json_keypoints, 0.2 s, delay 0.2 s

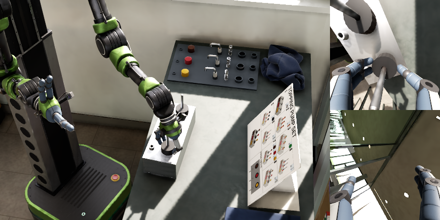R 491 -375 628, 68 -24 69, -65 24 72, 126, tips 0 -75 146, 12 74 147, -12 74 147. L 599 1 139, -12 3 -99, 96 -25 -12, 51, tips 0 34 145, 12 -34 147, -12 -33 146. Base. Camera 1275 -983 1551, -40 58 -71, 84 55 -3
{"right": {"points": [410.0, -346.1, 544.9, 538.9, -392.6, 575.6, 443.7, -357.8, 680.8], "thumb": [0.0, -74.9, 145.6], "index": [11.5, 73.7, 146.7], "middle": [-11.5, 73.7, 146.7]}, "left": {"points": [613.3, -2.8, 257.6, 633.0, -7.8, 134.2, 565.3, 10.1, 142.8], "thumb": [0.0, 34.1, 144.9], "index": [11.5, -34.0, 146.5], "middle": [-11.5, -33.1, 146.0]}, "base": [0.0, 0.0, 0.000]}

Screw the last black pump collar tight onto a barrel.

{"right": {"points": [409.5, -346.0, 544.9, 538.5, -392.5, 575.7, 443.3, -357.6, 680.8], "thumb": [0.0, -74.8, 145.6], "index": [11.5, 73.6, 146.8], "middle": [-11.5, 73.6, 146.8]}, "left": {"points": [611.2, 9.9, 257.2, 631.1, 22.0, 133.3, 565.4, -17.1, 142.9], "thumb": [0.0, 37.5, 144.9], "index": [11.5, -36.3, 146.5], "middle": [-11.5, -36.4, 146.0]}}
